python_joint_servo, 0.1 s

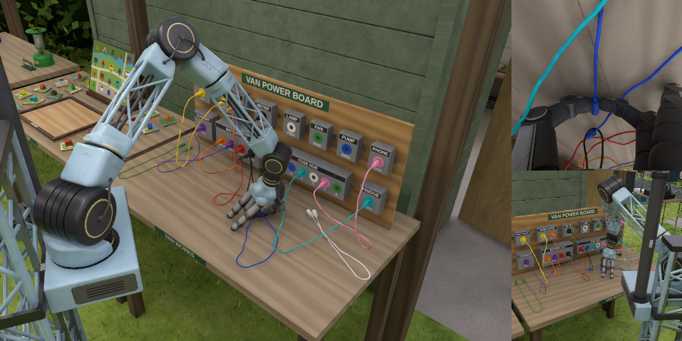R joints -47 53 -38 111 -112 -48 -42, 613 254 5, -10 23 -97, -99 -10 7, 7, tips 0 -18 157, 30 117 164, 0 12 160, -30 106 172. Torso joints 534. Base. Camera 178 -888 985, 29 79 -54, 94 -34 1
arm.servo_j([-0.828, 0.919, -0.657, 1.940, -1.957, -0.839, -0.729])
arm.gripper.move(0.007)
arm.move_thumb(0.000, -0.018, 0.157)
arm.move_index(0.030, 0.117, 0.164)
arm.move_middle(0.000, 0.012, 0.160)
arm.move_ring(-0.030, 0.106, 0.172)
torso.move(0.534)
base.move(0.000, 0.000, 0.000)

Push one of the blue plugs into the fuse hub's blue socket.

arm.servo_j([-0.828, 0.912, -0.656, 1.945, -1.950, -0.833, -0.737])
arm.gripper.move(0.000)
arm.move_thumb(0.000, -0.006, 0.151)
arm.move_index(0.030, 0.110, 0.169)
arm.move_middle(0.000, -0.008, 0.147)
arm.move_ring(-0.030, 0.110, 0.169)
